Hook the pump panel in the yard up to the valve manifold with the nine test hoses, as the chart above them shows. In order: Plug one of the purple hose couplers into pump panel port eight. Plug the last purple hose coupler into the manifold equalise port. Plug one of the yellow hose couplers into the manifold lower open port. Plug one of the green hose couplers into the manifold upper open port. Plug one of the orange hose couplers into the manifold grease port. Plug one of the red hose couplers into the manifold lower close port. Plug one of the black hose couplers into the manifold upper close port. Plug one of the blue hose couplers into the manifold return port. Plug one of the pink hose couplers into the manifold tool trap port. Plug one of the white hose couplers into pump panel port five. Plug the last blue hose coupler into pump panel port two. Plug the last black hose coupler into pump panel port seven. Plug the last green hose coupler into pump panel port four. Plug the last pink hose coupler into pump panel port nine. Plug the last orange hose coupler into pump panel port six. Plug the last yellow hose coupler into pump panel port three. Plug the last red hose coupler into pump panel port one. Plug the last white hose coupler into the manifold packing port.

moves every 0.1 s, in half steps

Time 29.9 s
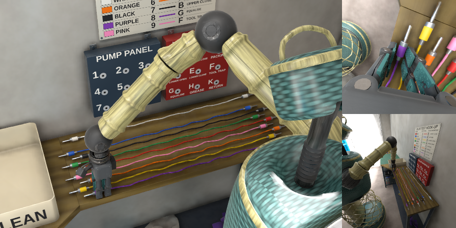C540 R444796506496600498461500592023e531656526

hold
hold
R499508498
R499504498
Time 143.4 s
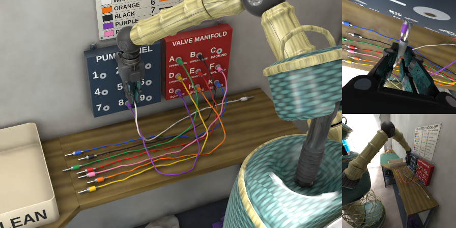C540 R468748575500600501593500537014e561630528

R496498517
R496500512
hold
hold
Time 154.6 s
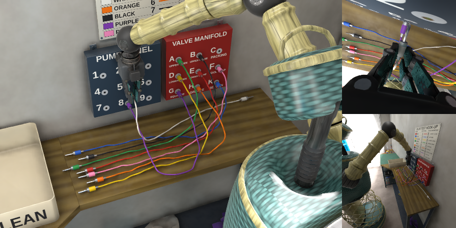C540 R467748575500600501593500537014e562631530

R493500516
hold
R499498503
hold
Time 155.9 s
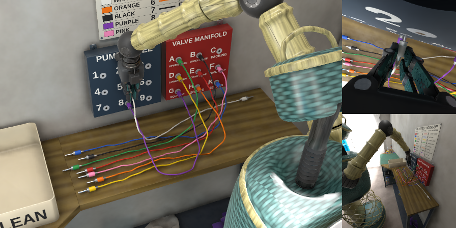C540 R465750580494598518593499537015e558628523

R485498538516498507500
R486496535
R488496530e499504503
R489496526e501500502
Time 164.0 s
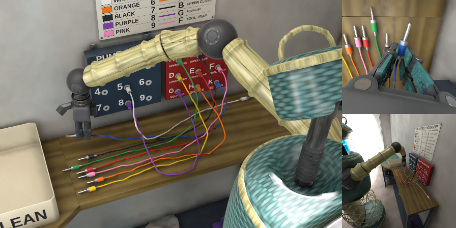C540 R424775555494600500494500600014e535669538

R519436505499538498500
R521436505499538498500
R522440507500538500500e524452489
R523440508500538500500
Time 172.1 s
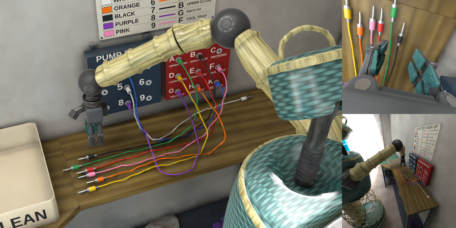C540 R434777550495600499468500595056e544663543

R496566500500484500500e483546513
R497554499500494500500e489538511
R500532500
R499510498
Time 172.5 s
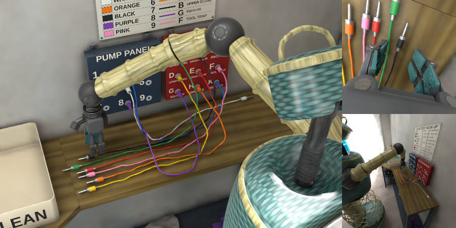C540 R433786550496600498463500593056e541671544

hold
hold
R498514501494504496472
R496526500490506491500
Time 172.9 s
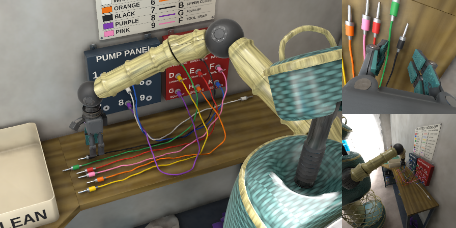C540 R433788549498600496465503594050e541672545

R495532498489506489500
R497528497490504491500
R499526498
R502522499
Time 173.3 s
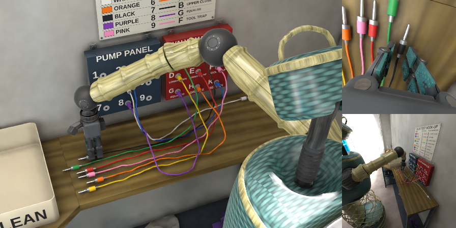C540 R433794549503599490467510594028e537680545

R501518497
R499510498
R499504498
hold
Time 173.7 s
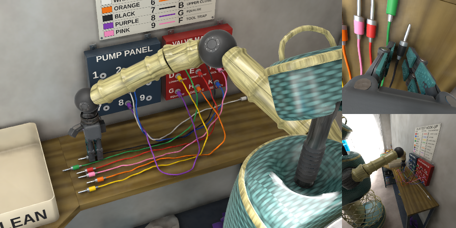C540 R433796549503599490467510594028e536681545

hold
hold
R500504500500500500472
hold
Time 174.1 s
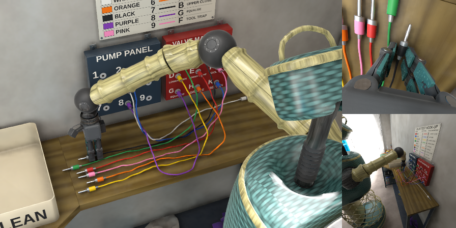C540 R433796549503599490467511594015e536682545

hold
hold
hold
hold
R499480503501504502500
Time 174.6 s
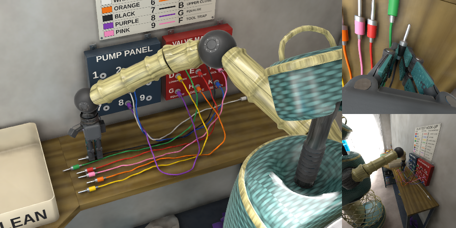C540 R433796549503599490468511594014e536682545

R498458507501510502500
R501444508503520501500e515464499
R504448505502532499500
R502454506502536499500
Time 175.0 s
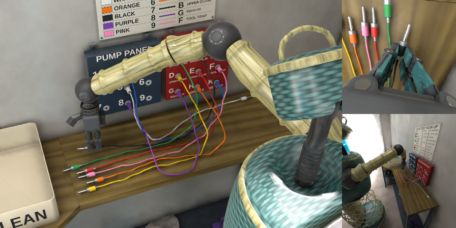C540 R433785550501600491485509598014e539674544

R502458506502538499500
R503456507503538501500
R505456509503538501500
R505458509504538499500
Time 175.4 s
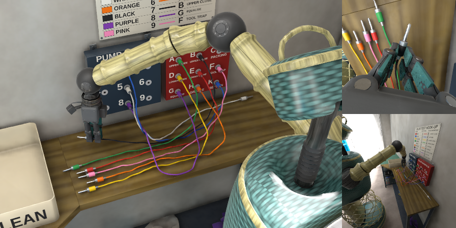C540 R434776552498600493513507599014e541665541

R505458507504538499500
R505458509502538499500e509464486
R508458510502538499500e510468488
R509460512501538497500
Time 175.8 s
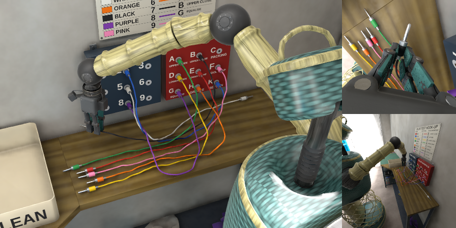C540 R435767554497600496541505591014e543657537

R509460512501538497500
R511460511504538499500
R513462512504538499500
R517462515503538497500
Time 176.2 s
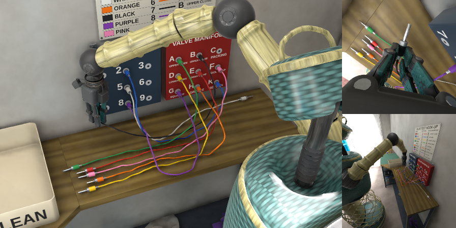C540 R438758557497600498566503575014e544649533

R519466516501538497500
R526478518501538497500e513474491
R531490520501538497500
R532512518501538497500
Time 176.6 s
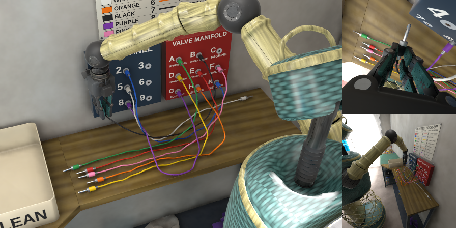C540 R444755561499600500584501554014e547643530

R528528513501536497500
R523544510501528497500
R520554514501518497500
R510544520
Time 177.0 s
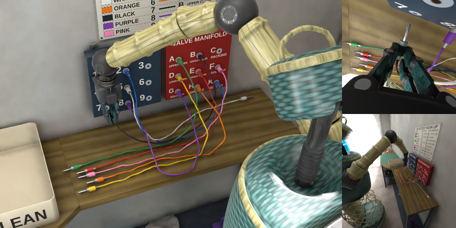C540 R448765564500600500593500537014e545643529

R500526523
R498510516
R498502505
hold
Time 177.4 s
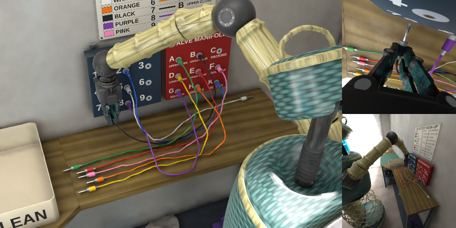C540 R448767567500600500593500537014e544646531

hold
R499498503
R496498506
R494498511
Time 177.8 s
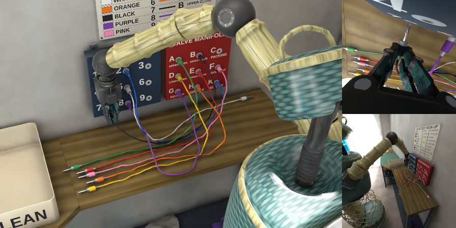C540 R447767567500600500593500537014e544647531

R494500513
R494500513501502502500
R493498516e503508507
R492498514508500503500e499498498
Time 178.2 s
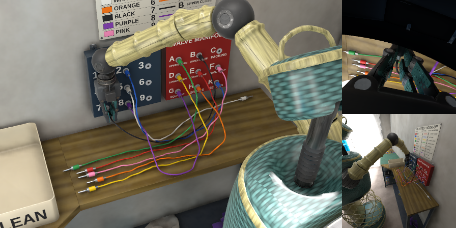C540 R446767570500600501593500536014e544649532

R493500516517500506500e495482481
R492502518528500511500e487470460
R490500523533498513500e483462444
R487500533528498513500
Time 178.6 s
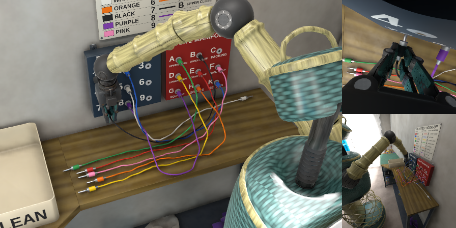C540 R446768572494599516593499537015e541645526

R485498538521500511500
R483496541516498509500
R480496544
R486496531
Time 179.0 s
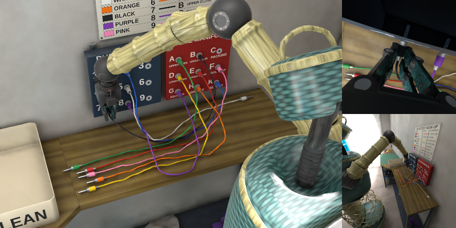C540 R445768574492598520593500537014e540643523

R489496526
R492496518506500504500
R497494508503500503500
R498494505503500501500
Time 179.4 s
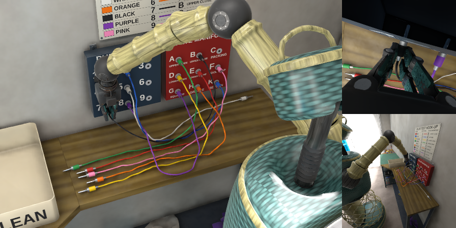C540 R445768574492598520593500537014e540643523

R499494503
R499494503501500502500
hold
R499496503503500501500
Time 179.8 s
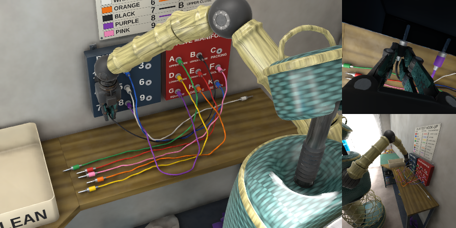C540 R445768574492598520593500537014e540643524

hold
R499496503503500501540
R501496502503500501540
R501496502502500499536
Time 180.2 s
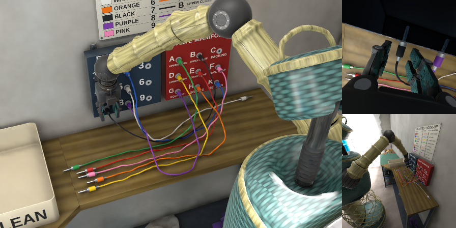C540 R445768575492597521593500537055e540643523

hold
R499498498
R502484484500496500500
R503468469498488501500
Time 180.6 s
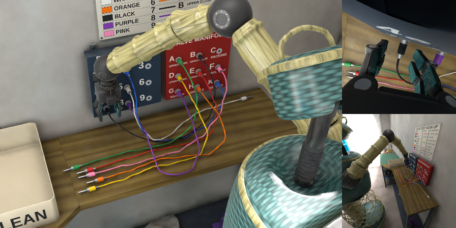C540 R445765573492598520592500539056e540642522

R500464461498478501500
R495474459497468499500
R491486461497462497500
R487490460497462497500e523504526
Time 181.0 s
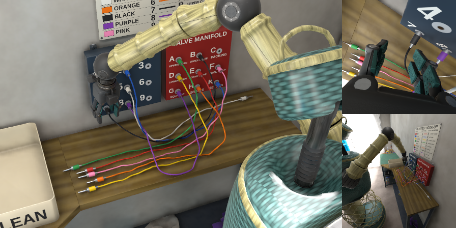C540 R443760564488598516580500560056e545637523

R485492461497462497500e517510528
R485498461495462498500
R481502462495462498500
R479504463497462497500
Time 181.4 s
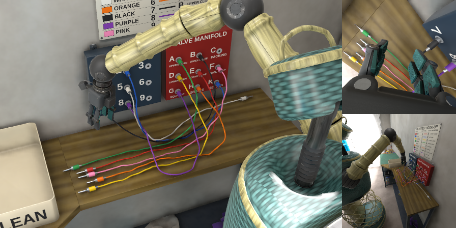C540 R440760556486599510560500580056e548640528

R477506464499462496500
R477510464499462496500
R477514468497462497500
R478516470497462497500
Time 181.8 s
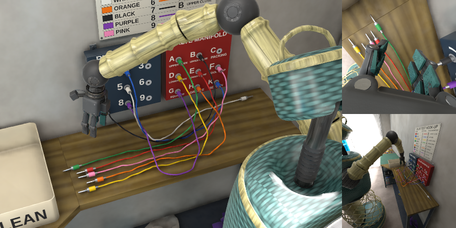C540 R435762548487599505534500594056e546645531

R476518471499462496500
R476520471500462496500
R475522473499462496500e483542517
R476524477499462496500e481544518
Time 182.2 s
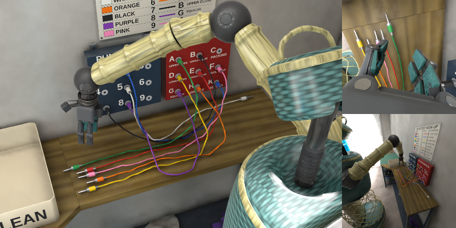C540 R429767542490599501506500600056e542653534

R477528479499462496500e479544512
R477530479501462497500e478542509
R478532481501462497500
R480532486501462497500
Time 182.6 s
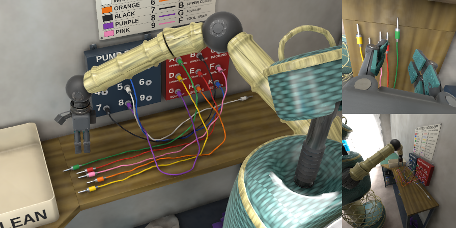C540 R424773538492600499477500597056e538662537

R482540488500462496500
R483546489501466497500
R486552491502478499500
R492548495502490499500
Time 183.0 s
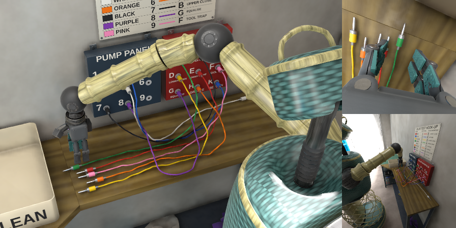C540 R421784536495600498457500591056e532672537

R497530499
R500510500
hold
hold
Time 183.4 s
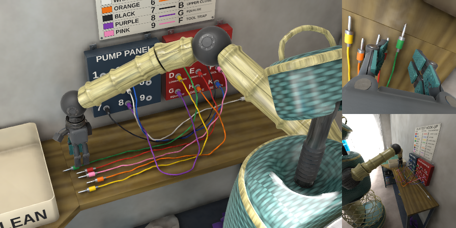C540 R421786536495600498457499590056e531674537

R499512498500498500467
R499524498500494500500e497522508
R499532498500494500500
R499530498500496500500
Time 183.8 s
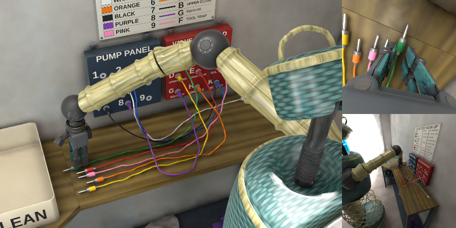C540 R421792536495600498454500589023e530677538

R499526498
R499522498500498500500
R499518498
R500514500
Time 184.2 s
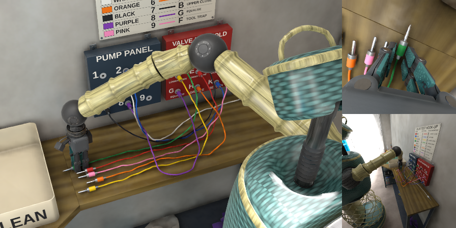C540 R421796536495600498453500588023e529680538

hold
hold
R500504500500500500477
hold
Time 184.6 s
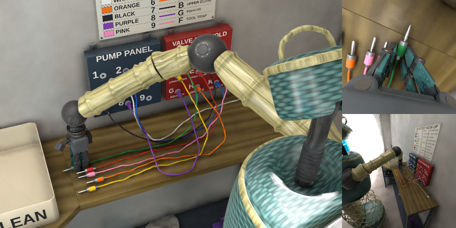C540 R421796536496600498453500588015e529681538

hold
hold
hold
hold
R503480501500502500500
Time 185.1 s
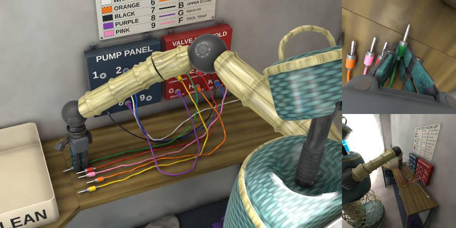C540 R421796536496600498453500588014e529681538

R504456505500506500500
R505442507500518500500
R505444509500528500500
R504452511500534500500e513464495
